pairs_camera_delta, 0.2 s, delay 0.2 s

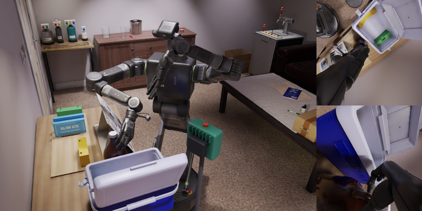R -196 202 1370, -59 77 23, 28 47 -84, 70, tips 16 -23 119, 19 31 95, 4 93 125, -12 85 119, -23 66 105. L -68 -115 1158, -94 27 -21, -13 -84 -52, 29, tips 56 -104 75, 26 -143 97, 4 -154 102, -17 -141 102, -40 -123 85. Base. Camera 1817, 0 -87 -49

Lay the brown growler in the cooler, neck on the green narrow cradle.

R: position x=-3 y=+4 z=+1 rotation rx=-0.1 ry=-0.1 rz=+0.0 grip=+1 thumb thumb_x=+0 thumb_y=+0 thumb_z=+0 index index_x=+0 index_y=+0 index_z=+0 middle middle_x=+0 middle_y=+0 middle_z=+0 ring ring_x=+0 ring_y=+7 ring_z=+2 little little_x=-1 little_y=+6 little_z=+2 | L: position x=-1 y=-1 z=+0 grip=-1 thumb thumb_x=+0 thumb_y=+0 thumb_z=+0 index index_x=+0 index_y=+0 index_z=+0 middle middle_x=+0 middle_y=+1 middle_z=+0 ring ring_x=+0 ring_y=-4 ring_z=-5 little little_x=+0 little_y=+0 little_z=+1 | base forward=+0 left=+0 turn_left=+0.0
